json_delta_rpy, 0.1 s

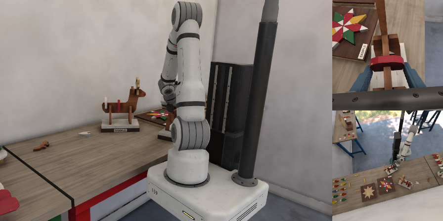R -264 -379 137, -63 -26 -73, -38 93 0, 62. Base. Camera 674 514 490, -67 -70 -26, -73 68 5

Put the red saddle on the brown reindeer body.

{"arm": {"position": {"x": 1.4, "y": 0.5, "z": -0.1}, "rotation": {"roll": -0.2, "pitch": 0.7, "yaw": 0.0}, "grip": 0.47}}
